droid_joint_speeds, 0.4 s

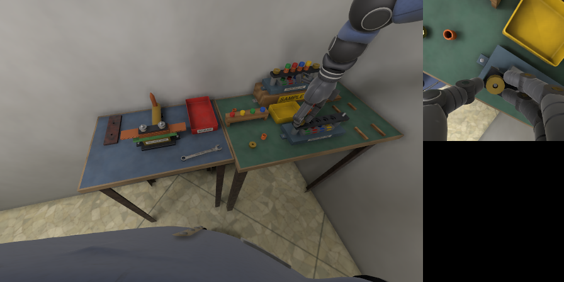R joints 134 34 -135 124 -58 20 -154, 637 -203 109, 0 -1 -100, 83 -56 1, 29, tips 0 -26 177, 15 25 178, -15 25 178. Torso joints 547. Base. Camera 127 15 554, 57 16 -80, 27 -96 0

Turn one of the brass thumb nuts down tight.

[-0.06, 0.04, 0.08, -0.01, -0.08, 0.00, 0.00, 0.89, 0.000, 0.016, 0.000, 0.000, -0.013, 0.002, 0.000, -0.011, 0.000, 0.005, 0.000, 0.000, 0.000]
